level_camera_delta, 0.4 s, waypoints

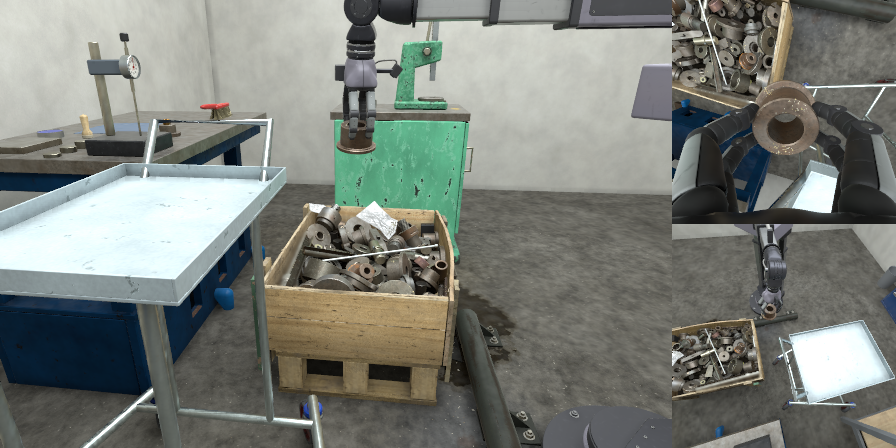R 48 149 986, -2 99 16, 12 16 -98, 56, tips 19 -34 146, 18 38 147, -18 40 147, -18 -36 146. Camera 868, 0 36 93, 100 1 0

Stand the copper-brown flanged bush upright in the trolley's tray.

R408500379494501502485t499524493i501460488m501459488r501536487
